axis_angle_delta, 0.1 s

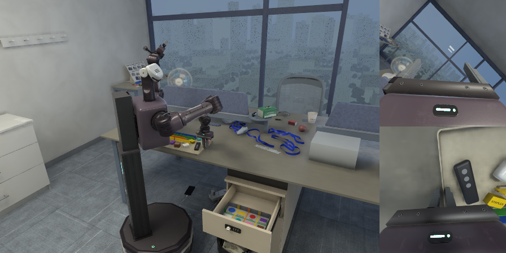R 431 34 327, 0 0 -100, -59 81 0, 14. L 295 442 998, 56 77 30, 46 -60 65, 110. Base. Camera -307 -1484 1179, 35 86 -38, 92 -40 -5

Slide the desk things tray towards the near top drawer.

right position: 0.0 0.1 0.0; rotation: 0.82 -0.54 0.18 0.1; gripper: 0.0
left position: 0.0 0.0 0.0
base: 0.0 0.0 0.0
